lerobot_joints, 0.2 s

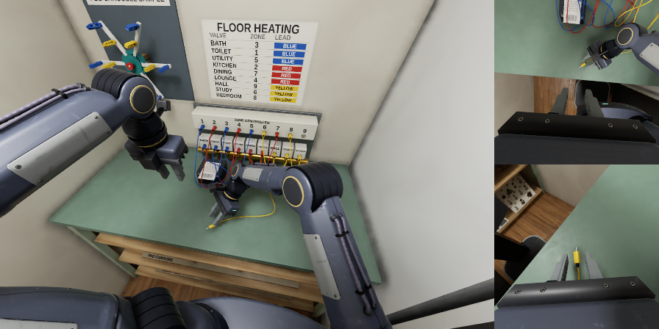R joints -37 69 -6 70 31 59 -111, 415 211 56, -38 47 -80, 78 63 0, 32. L joints -36 -10 -18 98 -25 89 17, 345 260 363, 15 0 -99, 0 -100 0, 32. Torso joints 510. Base. Camera 54 17 709, 72 13 -69, 18 -98 0
{"right_j1.pos": -36.6, "right_j2.pos": 68.9, "right_j3.pos": -6.0, "right_j4.pos": 69.6, "right_j5.pos": 30.7, "right_j6.pos": 59.3, "right_j7.pos": -111.1, "right_grip.pos": 29, "left_j1.pos": -36.1, "left_j2.pos": -9.8, "left_j3.pos": -18.0, "left_j4.pos": 97.6, "left_j5.pos": -24.7, "left_j6.pos": 89.4, "left_j7.pos": 16.8, "left_grip.pos": 29, "t1.pos": 509.9, "forward.pos": 0.0, "left.pos": 0.0, "turn_left.pos": 0.0}

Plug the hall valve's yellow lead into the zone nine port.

{"right_j1.pos": -36.4, "right_j2.pos": 70.2, "right_j3.pos": -5.7, "right_j4.pos": 69.3, "right_j5.pos": 30.4, "right_j6.pos": 58.9, "right_j7.pos": -111.8, "right_grip.pos": 29, "left_j1.pos": -36.1, "left_j2.pos": -9.8, "left_j3.pos": -18.0, "left_j4.pos": 97.6, "left_j5.pos": -24.7, "left_j6.pos": 89.4, "left_j7.pos": 16.8, "left_grip.pos": 29, "t1.pos": 509.9, "forward.pos": 0.2, "left.pos": 0.0, "turn_left.pos": 0.0}
